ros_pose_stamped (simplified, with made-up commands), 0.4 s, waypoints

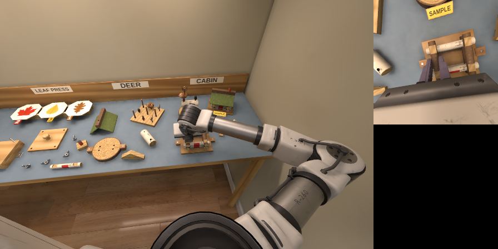R 670 152 50, 36 15 -92, 39 -92 0, 16. Base. Camera 246 23 598, 66 20 -73, 29 -96 0
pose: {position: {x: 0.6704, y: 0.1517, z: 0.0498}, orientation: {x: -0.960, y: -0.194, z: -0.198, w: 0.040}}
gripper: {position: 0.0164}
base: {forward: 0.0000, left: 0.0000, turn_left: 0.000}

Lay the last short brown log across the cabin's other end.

pose: {position: {x: 0.6703, y: 0.1520, z: 0.0444}, orientation: {x: -0.959, y: -0.198, z: -0.197, w: 0.041}}
gripper: {position: 0.0264}
